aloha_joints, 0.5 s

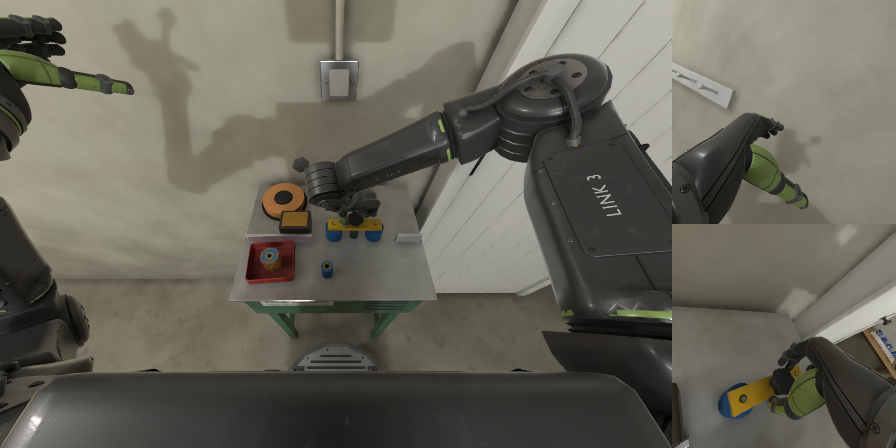R joints 104 7 -119 101 -105 90 -37, 457 -47 90, -1 -1 -100, 68 -74 0, 49, tips 15 15 124, 24 78 126, 6 79 125, -10 40 66, -21 39 59. L joints 29 47 18 140 30 -81 85, 461 347 443, 88 -38 -30, -48 -77 -43, 96, tips 15 12 123, 21 -106 124, 4 -106 125, -13 -107 122, -28 -104 102. Torso joints 463. Base. Head 0 54. Camera 96 3 562, 58 0 -81, 0 -100 0
[0.507, 0.816, 0.318, 2.439, 0.517, -1.413, 1.487, 1.00, 0.015, 0.012, 0.123, 0.021, -0.106, 0.124, 0.004, -0.106, 0.125, -0.013, -0.107, 0.122, -0.028, -0.104, 0.102, 1.807, 0.114, -2.079, 1.771, -1.836, 1.569, -0.651, 0.51, 0.015, 0.015, 0.124, 0.024, 0.078, 0.126, 0.006, 0.079, 0.125, -0.010, 0.040, 0.066, -0.021, 0.039, 0.059, 0.463, 0.000, 0.000, 0.000, 0.000, 0.948]

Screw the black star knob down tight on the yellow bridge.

[0.508, 0.817, 0.320, 2.436, 0.520, -1.412, 1.487, 1.00, 0.015, 0.012, 0.123, 0.021, -0.106, 0.124, 0.004, -0.106, 0.125, -0.013, -0.107, 0.122, -0.028, -0.104, 0.102, 1.850, 0.455, -2.155, 2.059, -2.306, 0.984, -1.483, 0.51, 0.015, 0.015, 0.124, 0.024, 0.078, 0.126, 0.007, 0.079, 0.125, -0.010, 0.040, 0.066, -0.021, 0.039, 0.059, 0.463, 0.000, 0.000, 0.000, 0.000, 0.948]
